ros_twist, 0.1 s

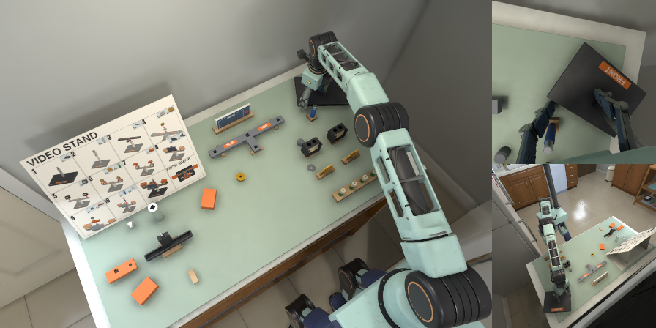R 713 -265 42, 8 -14 -99, 35 -92 15, 93. Base. Camera 169 357 987, 40 -25 -88, -52 -85 0

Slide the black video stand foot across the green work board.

twist: {linear: {x: 0.001, y: 0.002, z: -0.004}, angular: {x: -0.03, y: 0.04, z: -0.15}}
gripper: {position: 0.093}
cmd_vel: {linear: {x: 0.000, y: 0.000}, angular: {z: 0.00}}
